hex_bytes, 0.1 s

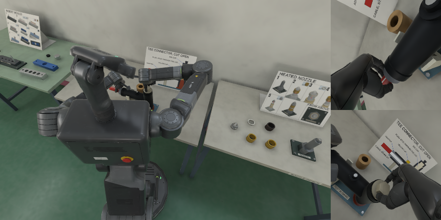R -95 772 782, 0 100 0, 14 0 99, 18, tips 22 24 124, 14 69 125, 6 45 62, -10 43 56, -22 42 51. L -334 883 870, -46 89 -1, -36 -20 -91, 23, tips 15 -27 124, 21 -64 125, 4 -66 125, -13 -61 121, -27 -62 110. Base. Camera 996, 2 79 61, 100 -3 0

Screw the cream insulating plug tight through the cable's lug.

8037F98017FC800A74F7D800800800800800800800800800800800800800800800800800800800800800E91800800800800800800800800800800800800800800800800800800
